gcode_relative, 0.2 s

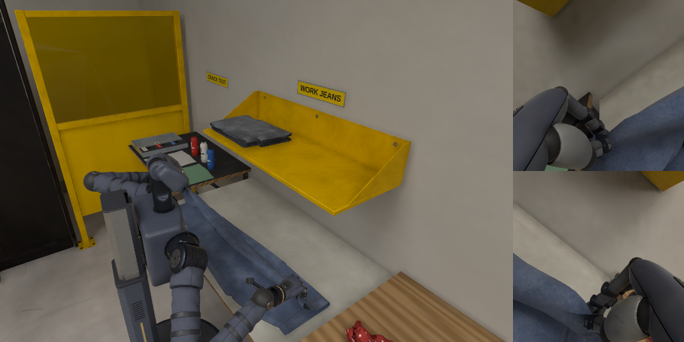R 437 -350 858, 50 13 -86, 83 21 52, 0, tips 17 34 125, 22 49 125, 8 49 126, -13 47 121, -27 49 110. L 283 565 884, 51 4 -86, -85 -8 -52, 0, tips 17 -41 124, 20 -55 127, 2 -47 125, -12 -47 122, -28 -49 109. Base. Camera -116 -1075 1832, 41 79 -45, 89 -46 1

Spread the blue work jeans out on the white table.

T1 G91 G1 X12.5 Y0.2 Z-0.8
T2 G91 G1 X13.1 Y0.0 Z-0.7
M100 (base) -12.6 0.0 0.0
